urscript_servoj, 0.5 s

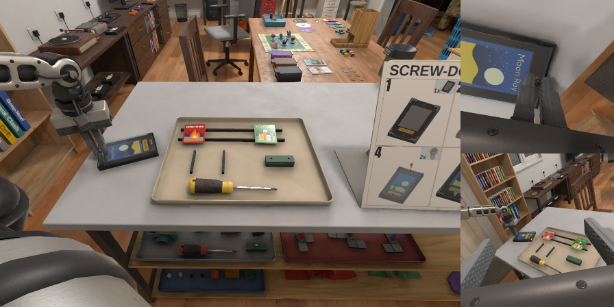R joints 60 35 -4 119 -75 78 0, 375 -107 440, 24 96 -15, 97 -25 -6, 110. L joints 49 103 -70 94 -82 69 -133, 281 580 35, 0 0 -100, -83 56 0, 8. Torso joints 352. Base. Head 34 43. Camera 108 47 431, 60 41 -68, 57 -82 0
servoj([1.0457, 0.6175, -0.0768, 2.0758, -1.3047, 1.3529, 0.0087]) # right
rq_move(0) # right
servoj([0.8580, 1.7985, -1.2283, 1.6328, -1.4376, 1.2095, -2.3232]) # left
rq_move(237) # left
set_torso([0.352])
set_base([0.000, 0.000, 0.0000])
set_head([0.6018, 0.7496])

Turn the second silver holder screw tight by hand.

servoj([1.0436, 0.6179, -0.0760, 2.0770, -1.3048, 1.3524, 0.0077]) # right
servoj([0.8593, 1.7981, -1.2303, 1.6324, -1.4372, 1.2092, -2.6466]) # left
rq_move(202) # left
set_base([0.000, 0.000, -0.0002])
set_head([0.6029, 0.7493])
